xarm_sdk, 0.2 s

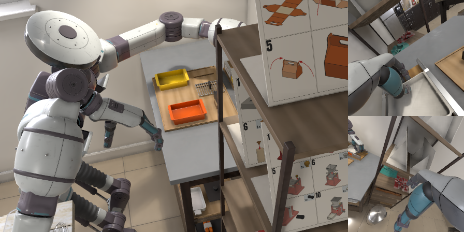R 383 -342 1305, 0 0 -100, 100 0 0, 119, tips 21 -14 152, 30 130 154, 6 130 155. L 845 287 915, -3 -4 -100, -21 98 -4, 13, tips 21 -41 153, 34 -75 154, 9 -75 154. Base. Camera 613 -1042 2038, -11 73 -67, 99 5 -10
right.set_servo_cartesian([382.7, -341.8, 1304.8, 180.0, 0.1, 89.9])
right.set_gripper_position(850)
right.move_thumb(21.3, -13.6, 151.9)
right.move_index(29.9, 129.6, 153.6)
right.move_middle(5.7, 130.3, 154.5)
left.set_servo_cartesian([844.7, 287.0, 915.4, -177.9, -2.1, -168.0])
left.set_gripper_position(96)
left.move_thumb(21.3, -41.2, 152.7)
left.move_index(33.7, -75.0, 154.3)
left.move_middle(9.0, -75.0, 154.3)
base.move(0.0, 0.0, 0.0)

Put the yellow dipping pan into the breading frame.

right.set_servo_cartesian([382.9, -341.7, 1304.6, 180.0, 0.1, 89.9])
right.move_thumb(21.2, -13.5, 151.9)
right.move_index(30.0, 129.5, 153.6)
left.set_servo_cartesian([842.8, 288.1, 937.4, -177.9, -2.1, -168.0])
left.set_gripper_position(95)
left.move_thumb(21.1, -40.8, 152.8)
left.move_index(33.1, -74.7, 154.1)
base.move(0.1, 0.0, 0.0)
